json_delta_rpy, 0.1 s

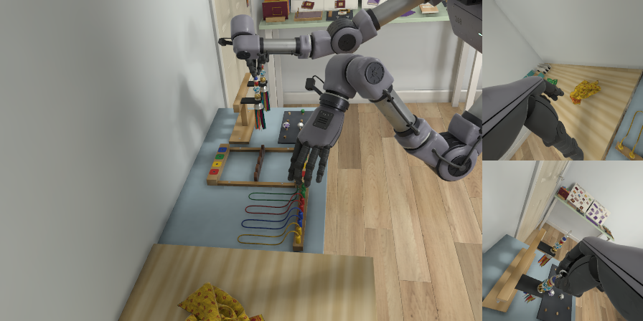R 620 -395 275, 0 0 -100, -42 -91 0, 4, tips 15 37 124, 21 57 126, 5 55 125, -12 43 56, -28 40 50. L 560 266 330, 9 0 -100, -67 -74 -7, 96, tips 15 12 123, 26 -105 124, 5 -106 125, -16 -106 122, -40 -102 103. Base. Camera 712 1066 934, 0 -82 -58, -99 8 -11

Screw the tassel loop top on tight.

{"right": {"grip": 0.00, "thumb": {"thumb_x": -1.0, "thumb_y": -7.0, "thumb_z": 2.0}, "index": {"index_x": 1.0, "index_y": 5.0, "index_z": 1.0}, "middle": {"middle_x": 0.0, "middle_y": 3.0, "middle_z": 1.0}}}
